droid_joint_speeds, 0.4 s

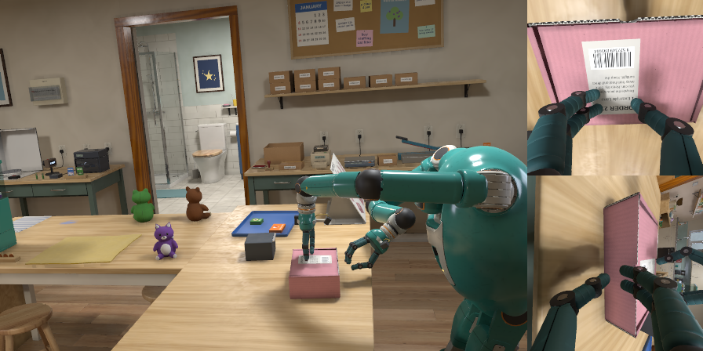R joints 61 29 -76 129 0 -95 89, 412 28 65, 79 24 -56, 57 5 82, 13, tips 0 -16 146, 12 14 147, -12 15 147. L joints 105 27 -90 62 102 -78 -41, 562 17 102, 4 0 -100, 9 100 0, 41, tips 0 31 146, 12 -29 147, -12 -25 147. Torso joints 477. Base. Camera 479 1663 732, 13 -97 -21, -99 -11 -8

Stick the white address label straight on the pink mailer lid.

[-0.03, -0.27, -0.13, -0.23, -0.21, -0.30, 0.04, 0.90, 0.000, 0.000, 0.000, 0.000, 0.000, 0.000, 0.000, 0.000, 0.000, -0.02, 0.08, -0.02, 0.28, -0.05, 0.07, 0.39, 0.72, 0.000, 0.000, 0.000, 0.000, 0.000, 0.000, 0.000, 0.000, 0.000, 0.000, 0.000, 0.000, 0.000]
